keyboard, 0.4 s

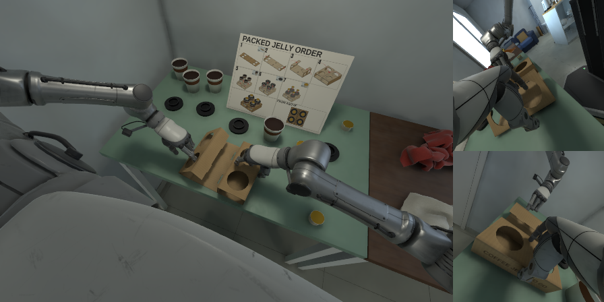R 75 611 318, -21 97 11, -87 -24 44, 49, tips 11 6 134, 16 95 136, 7 47 80, -11 44 71. L -152 613 375, 18 98 -10, -87 20 45, 50, tips 11 -7 134, 16 -99 135, 7 -47 80, -11 -44 71. Base. Head 28 57. Camera 667, 0 84 54, 100 0 0

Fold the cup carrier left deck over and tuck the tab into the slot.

R> x1 L> d23 f3 s11 k8 l16 x1 index 0 2 0
